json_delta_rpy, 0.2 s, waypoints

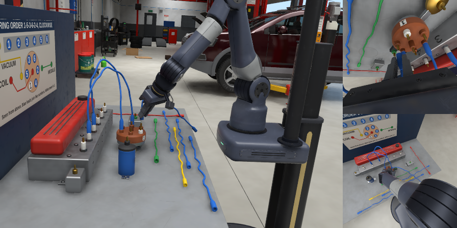R 488 50 956, 43 -37 -82, 64 77 -1, 14. Base. Camera 456 1227 1293, -6 -96 -27, -100 5 6

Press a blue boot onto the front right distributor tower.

{"arm": {"position": {"x": 0.3, "y": -0.5, "z": -1.5}, "rotation": {"roll": 0.0, "pitch": 0.0, "yaw": -0.4}, "grip": 0.00}, "base": {"forward": 0.4, "left": 0.3, "turn_left": 0.0}}
